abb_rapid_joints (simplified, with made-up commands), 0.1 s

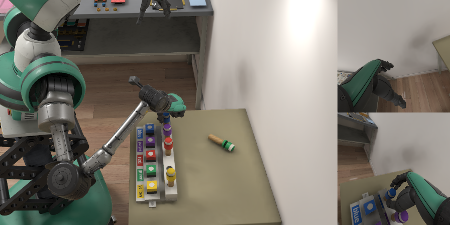R joints -13 63 50 130 91 -78 5, 425 -331 90, -2 20 -98, 94 34 5, 36, tips 16 21 125, 24 72 125, 6 72 125, -10 40 64, -22 40 57. L joints 135 21 -79 95 83 -98 73, 513 -16 287, 0 0 -100, -100 0 0, 96, tips 15 12 123, 21 -106 124, 4 -106 125, -13 -107 122, -28 -104 102. Torso joints 130. Base. Camera 27 -1178 960, 32 67 -67, 91 -42 1
T_ROB_R: MoveAbsJ [-12.8,62.5,49.8,130.0,90.5,-77.7,4.8], v10, fine, tool0;
T_ROB_R: g_MoveTo 36.2;
T_ROB_R: Set_thumb [15.5,21.1,124.6];
T_ROB_R: Set_index [24.2,72.3,125.4];
T_ROB_R: Set_middle [6.4,72.2,125.1];
T_ROB_R: Set_ring [-9.9,39.9,63.6];
T_ROB_R: Set_little [-21.5,40.0,57.4];
T_ROB_L: MoveAbsJ [134.9,21.4,-79.1,95.4,82.8,-98.5,72.8], v10, fine, tool0;
T_ROB_L: g_MoveTo 96.0;
T_ROB_L: Set_thumb [15.1,12.0,123.1];
T_ROB_L: Set_index [21.1,-105.7,124.2];
T_ROB_L: Set_middle [4.0,-106.2,125.3];
T_ROB_L: Set_ring [-12.5,-106.9,121.6];
T_ROB_L: Set_little [-28.1,-104.4,102.2];
Set_torso [129.9];
Set_base [0.0,0.0,0.0];

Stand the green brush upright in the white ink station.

T_ROB_R: MoveAbsJ [-12.6,62.7,50.1,130.1,90.8,-78.1,5.1], v20, fine, tool0;
T_ROB_R: g_MoveTo 35.9;
T_ROB_R: Set_thumb [15.3,21.0,124.6];
T_ROB_R: Set_index [24.3,72.9,125.5];
T_ROB_R: Set_middle [6.4,72.7,125.1];
T_ROB_R: Set_ring [-9.9,39.9,65.6];
T_ROB_R: Set_little [-21.5,39.0,59.4];
Set_base [0.1,0.0,0.0];
